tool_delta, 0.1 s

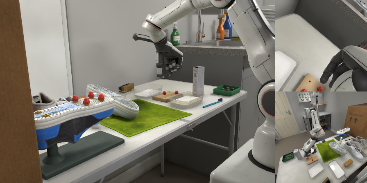R 132 266 1314, -1 100 -1, 61 1 79, 9, tips 25 45 155, 25 89 157, 9 62 105, -14 57 94, -30 55 85. Base. Camera 1072, -1 24 97, 100 3 0

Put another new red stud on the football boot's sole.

R503513526498500507499t500500500i500500500m500500500r500500500l500500500 B500500500
